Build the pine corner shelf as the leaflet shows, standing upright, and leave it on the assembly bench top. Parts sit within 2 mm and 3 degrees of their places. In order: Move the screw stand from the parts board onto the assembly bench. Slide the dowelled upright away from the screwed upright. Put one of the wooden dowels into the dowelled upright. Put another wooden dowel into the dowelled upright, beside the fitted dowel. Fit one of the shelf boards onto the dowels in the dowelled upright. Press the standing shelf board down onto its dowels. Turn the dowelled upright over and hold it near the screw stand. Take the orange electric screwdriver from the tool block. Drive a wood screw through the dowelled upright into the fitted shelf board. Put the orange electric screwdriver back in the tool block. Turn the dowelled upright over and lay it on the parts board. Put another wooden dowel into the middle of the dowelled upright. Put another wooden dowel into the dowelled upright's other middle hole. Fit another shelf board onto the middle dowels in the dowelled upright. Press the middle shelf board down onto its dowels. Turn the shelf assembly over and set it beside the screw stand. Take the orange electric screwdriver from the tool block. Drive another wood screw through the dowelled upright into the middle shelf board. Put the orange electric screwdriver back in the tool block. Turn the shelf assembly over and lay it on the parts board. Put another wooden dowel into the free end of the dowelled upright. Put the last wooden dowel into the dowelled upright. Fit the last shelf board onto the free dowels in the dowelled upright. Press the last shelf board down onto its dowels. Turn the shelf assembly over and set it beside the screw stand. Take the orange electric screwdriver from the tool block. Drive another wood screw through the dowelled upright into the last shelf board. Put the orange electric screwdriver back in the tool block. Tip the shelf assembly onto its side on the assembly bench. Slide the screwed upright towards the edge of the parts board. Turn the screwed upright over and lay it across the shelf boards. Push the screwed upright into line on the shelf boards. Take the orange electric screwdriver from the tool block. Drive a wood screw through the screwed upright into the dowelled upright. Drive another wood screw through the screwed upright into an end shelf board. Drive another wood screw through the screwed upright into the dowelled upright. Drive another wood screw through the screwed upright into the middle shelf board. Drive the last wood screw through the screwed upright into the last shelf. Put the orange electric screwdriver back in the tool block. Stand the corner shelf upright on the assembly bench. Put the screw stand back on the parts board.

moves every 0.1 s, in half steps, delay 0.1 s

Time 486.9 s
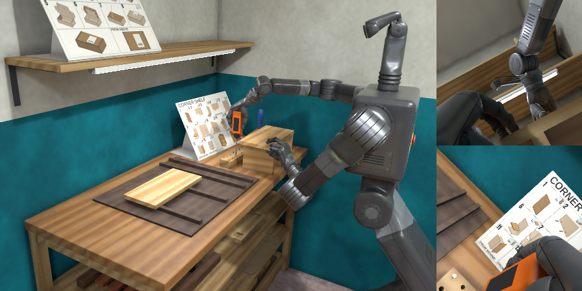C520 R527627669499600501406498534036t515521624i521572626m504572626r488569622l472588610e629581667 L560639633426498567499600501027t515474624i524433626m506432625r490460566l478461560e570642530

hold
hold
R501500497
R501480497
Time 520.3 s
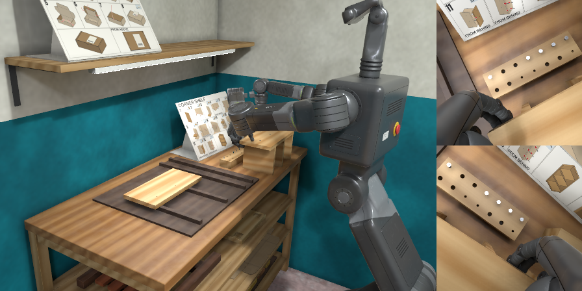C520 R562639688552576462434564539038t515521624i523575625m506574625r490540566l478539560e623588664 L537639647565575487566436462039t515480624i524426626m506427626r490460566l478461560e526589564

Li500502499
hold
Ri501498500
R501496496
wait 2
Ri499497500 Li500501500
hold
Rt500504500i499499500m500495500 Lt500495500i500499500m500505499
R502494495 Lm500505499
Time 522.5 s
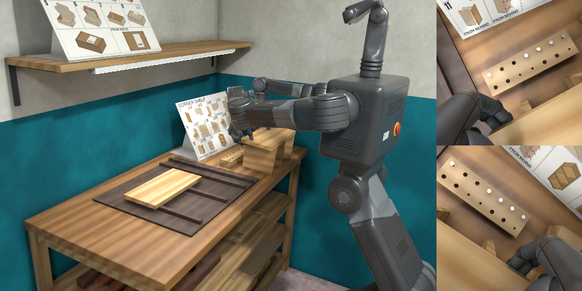C520 R562637687554574461436567538018t515532622i522567623m506563625r490540561l479540555e621586663 L538637646566573486565434462020t516471623i523433623m506438624r490460563l479461556e525585564

Rr500501497l500501498 L499500498r500500497l501499498
hold
Li498520493r500499497l500500498
R497502499i498478492r499501499l500501498 L497502499
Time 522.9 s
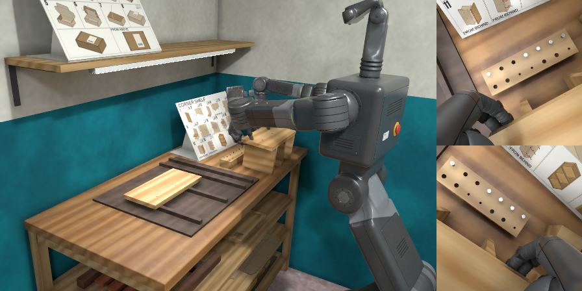C520 R563636688554574460436567538018t515531623i523566624m506562625r490541558l479541553e622586664 L538637646567573486564433462019t516471623i523434623m505440625r490460559l479460554e525585564

Lt506451470l500499498
R504494494 L504496494504500507500
R518480485505498509500t507547471m498475484r500502499 L518484485505500509500r499499499l500499499
R535466478509498514500 L535470478508500512500
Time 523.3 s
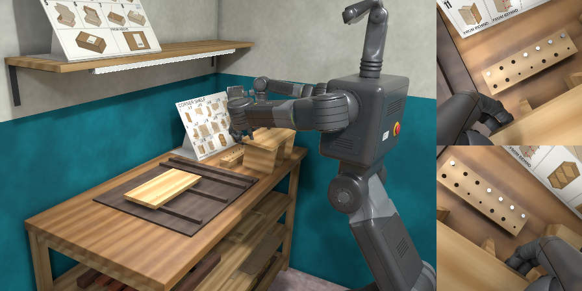C520 R563636687554574460436567538017t516532622i524566624m507562625r490541557l478542551e622587664 L539636646567573486565434462018t516470623i523434624m505440625r490459557l479459551e525585563

R547454469512500517500 L547460469512502517500
R548450469514500523500t506543473m498473483 L548456469514502523500t505455472i497520492m499526483r500498499
R542452473516500528500 L543460472518500528500t505457474
R535460478519500531500t506539476i496478492m498472482 L536468477519500531500e482478483
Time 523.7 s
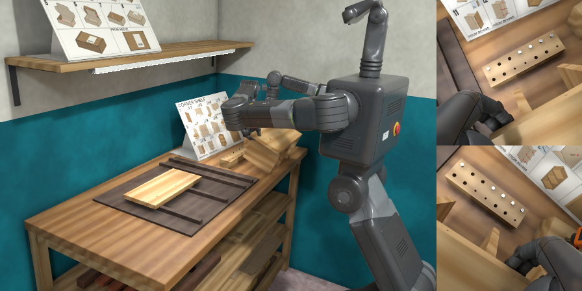C520 R572628682545583467429555543011t516538621i525565624m506563625r490543556l478542551e640588669 L548628641558581491572445457012t516464621i523436623m506440625r490458556l478459551e519584557

R527472480519500531500 L527478480519500531500e489478491
R524480483517500530500 L523484481519500530500t504460475i499517493e492480496
R522488484517500530500 L521490482516500528500
R519494487517500530500 L518498485517500530500
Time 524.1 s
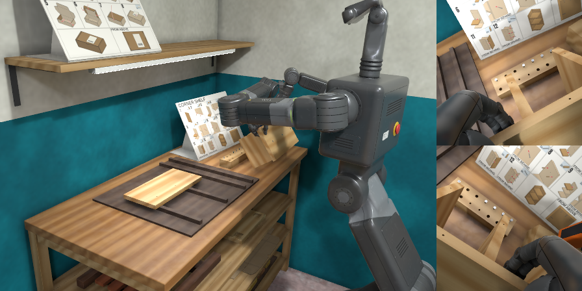C520 R577624679525594478419532549009t515538621i523563624m506562624r490543556l478542551e659589669 L553625638538592503581468451010t516464622i522439622m507440624r490457556l478459551e515580554

R518498490519500530500 L517502488517500530500
R516504490519500530500 L517508488517500530500
R515508488517500530500 L515510488517500530500
R513510489517500530500 L513512487517500530500
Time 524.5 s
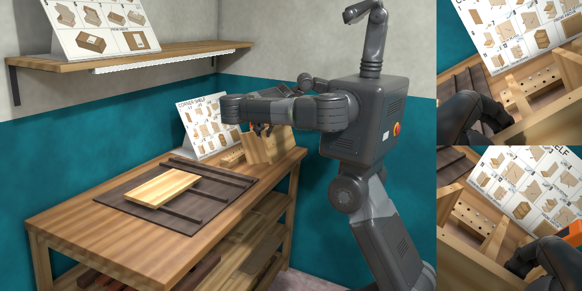C520 R580626677504600491414508551009t515538621i523563624m506562624r490543556l478542551e675589667 L556627636518597515585492449010t516464622i523439623m507440624r490457556l478459551e516579555

R514510491517500530500 L513512487519500530500
R512508492515500526500 L513512489515500526500
R510504492513500521500 L509510490512500521500
R506500494510500516500 L506504494509500514500e513498514
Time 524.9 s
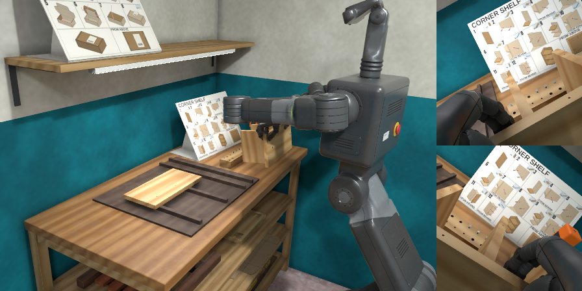C520 R582629676484599502415485550009t515538621i523563624m506562624r490543556l478542551e688586662 L558630635498597526585515449010t516464622i523438623m507440624r490457556l478459551e519580558

L502500495e507496508
R501494496 Le504496505
L499498496501500502500
L501496496
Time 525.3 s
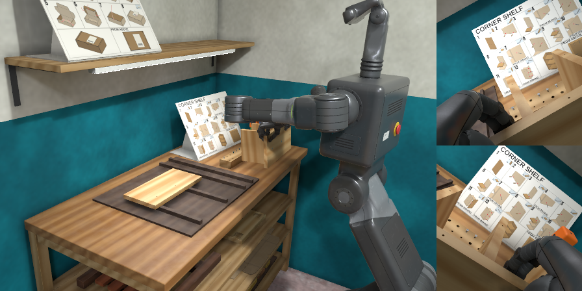C520 R582630676479598504416480550009t515538621i523563624m506562624r490543556l478542551e692584661 L558631635494596529584520450010t516464622i523438623m507440624r490457556l478459551e520580559

hold
R503504497 L502504495
R507522496498500501500 L506520494496498501500
R510538492496500499500 L509532490494498500500i498515494m498526483
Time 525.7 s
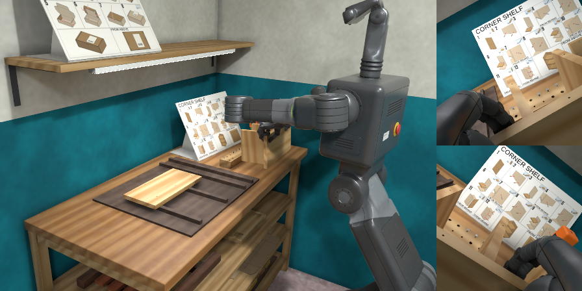C520 R583631676479598504416480550009t515538621i523563624m506562624r490543556l478542551e692584661 L558632634494596529584520450010t516464622i523438623m507440624r490457556l478459551e520580560

R512540492495500498500t506538476i497481492m498473482 L511536490495500498500
R512536492493500492500e498500501 L511536490493500492500
R513530489490500484500 L514532487490500484500
R512520492492502484500 L511520490491500486500
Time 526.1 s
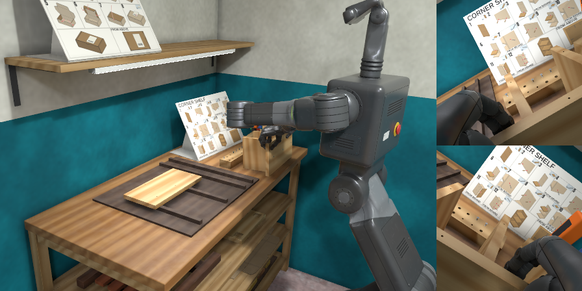C520 R585640674483599499415486550009t515538621i522562624m507562624r490543556l478542551e692585660 L561640633498597523585514449010t515464622i522439623m506441624r490457556l478459551e521585560

R508512493 L506510492495500491500
Rt506540475i499484494m498475484
R502498499499500498500
hold
